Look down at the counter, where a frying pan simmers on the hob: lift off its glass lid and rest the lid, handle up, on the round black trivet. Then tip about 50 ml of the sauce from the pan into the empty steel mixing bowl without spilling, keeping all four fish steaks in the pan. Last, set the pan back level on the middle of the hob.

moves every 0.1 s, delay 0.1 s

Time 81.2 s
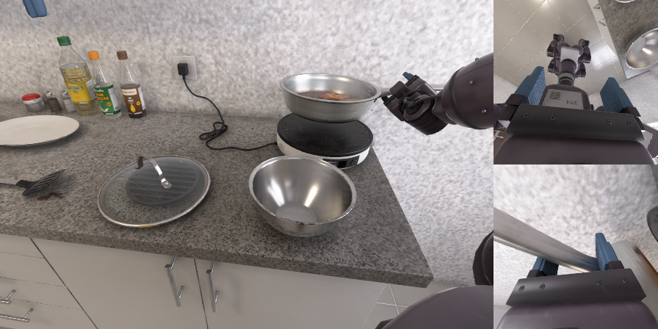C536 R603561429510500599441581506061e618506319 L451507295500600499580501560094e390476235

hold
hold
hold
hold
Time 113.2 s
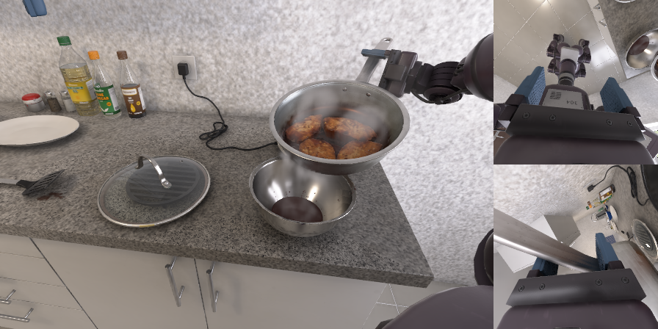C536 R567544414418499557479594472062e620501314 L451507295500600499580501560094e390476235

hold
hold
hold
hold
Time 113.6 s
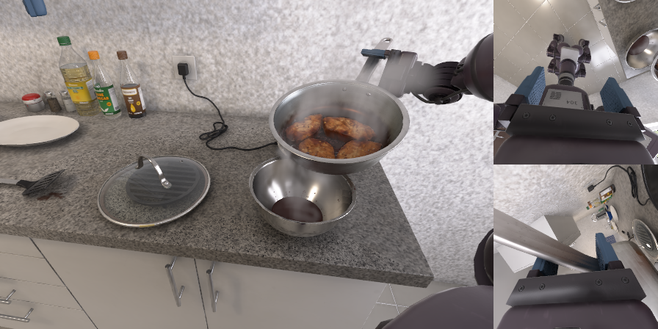C536 R567544414418499557479594472062e620501314 L451507295500600499580501560094e390476235

hold
hold
hold
hold
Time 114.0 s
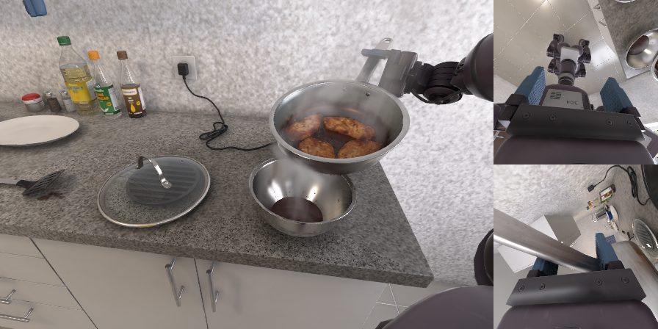C536 R567544414418498557479594472062e620501314 L451507295500600499580501560094e390476235

hold
hold
hold
hold
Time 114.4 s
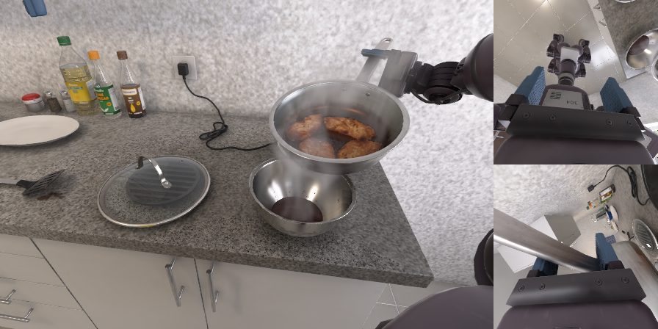C536 R567544414418499557479594472062e620501314 L451507295500600499580501560094e390476235

hold
hold
hold
hold
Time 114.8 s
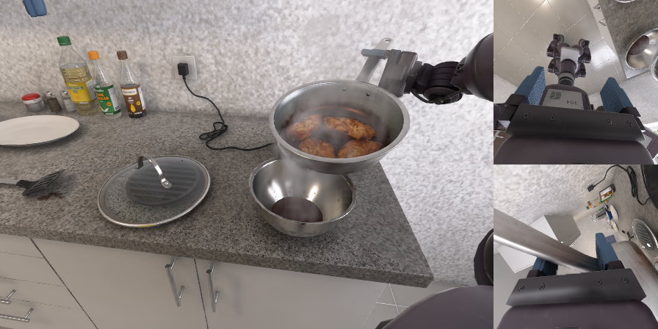C536 R567544414418498557479594472062e620501314 L451507295500600499580501560094e390476235

hold
hold
hold
hold
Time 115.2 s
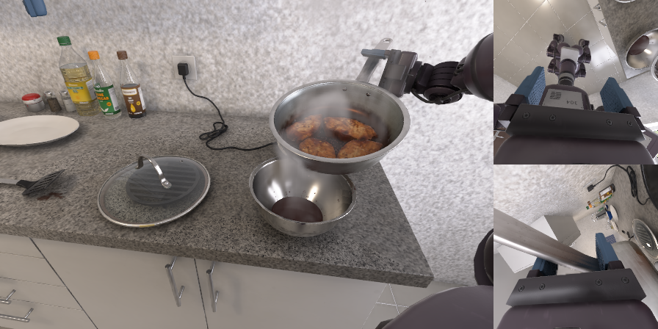C536 R567544414418499557479594472062e620501314 L451507295500600499580501560094e390476235

hold
hold
hold
hold
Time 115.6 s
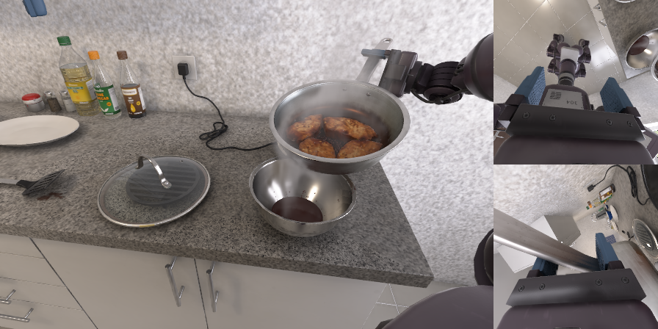C536 R567544414418499557479594472062e620501314 L451507295500600499580501560094e390476235

hold
hold
hold
hold
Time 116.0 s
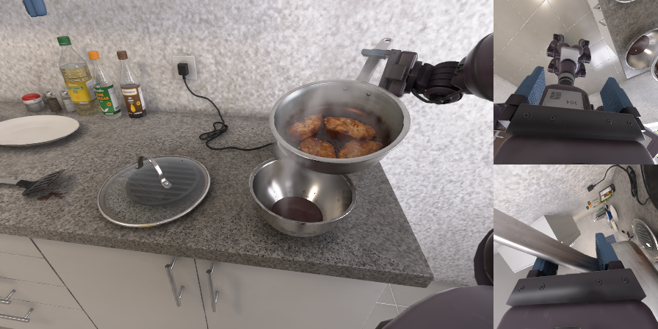C536 R567544414418499557479594472062e620501314 L451507295500600499580501560094e390476235

hold
hold
hold
hold
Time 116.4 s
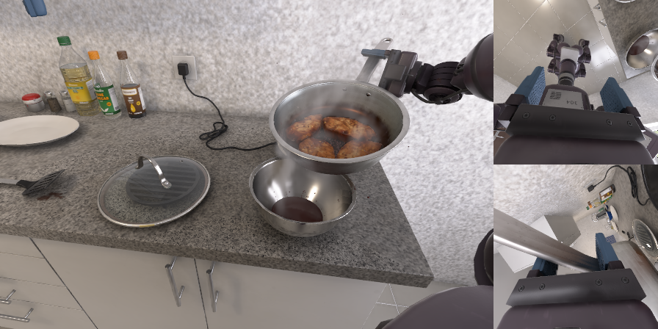C536 R567544414418499557479594472062e620501314 L451507295500600499580501560094e390476235

hold
hold
hold
hold
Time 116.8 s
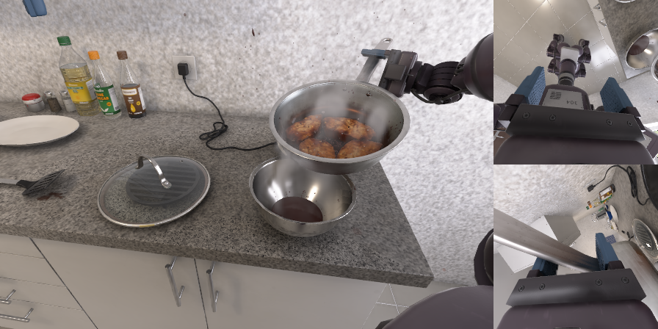C536 R567544414418499557479594472062e620501314 L451507295500600499580501560094e390476235

hold
hold
hold
hold
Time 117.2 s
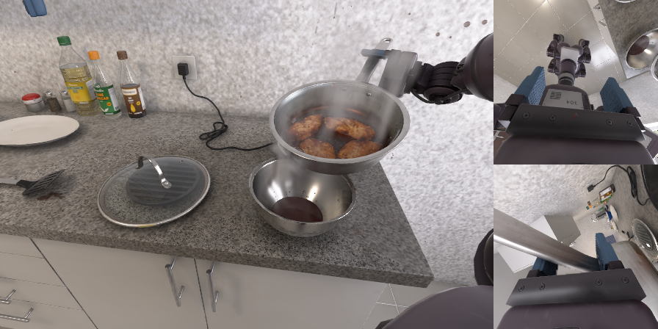C536 R567544414418499557479594472062e620501314 L451507295500600499580501560094e390476235

hold
hold
hold
hold
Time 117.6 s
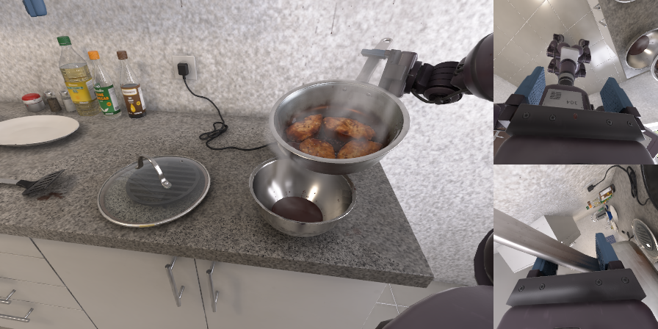C536 R567544414418499557479594472062e620501314 L451507295500600499580501560094e390476235

hold
hold
hold
hold
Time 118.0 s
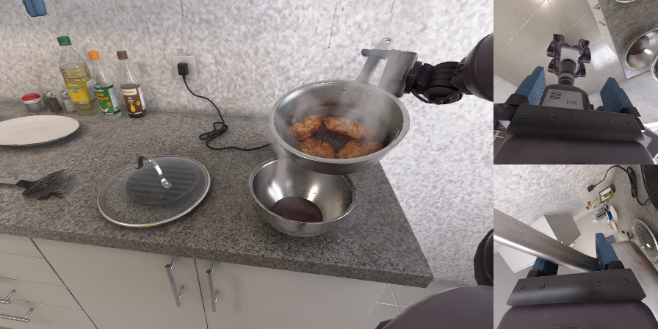C536 R567544414418499557479594472062e620501314 L451507295500600499580501560094e390476235

hold
hold
hold
hold
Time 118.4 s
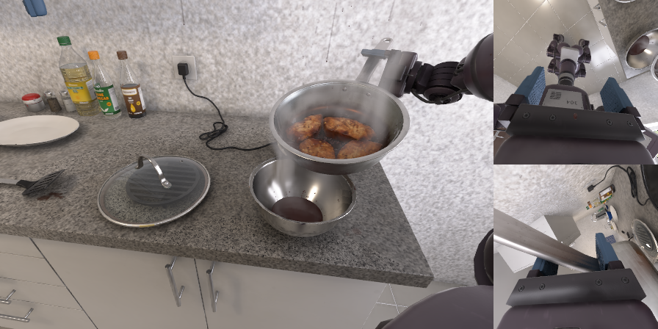C536 R567544414418499557479594472062e620501314 L451507295500600499580501560094e390476235

hold
hold
hold
hold
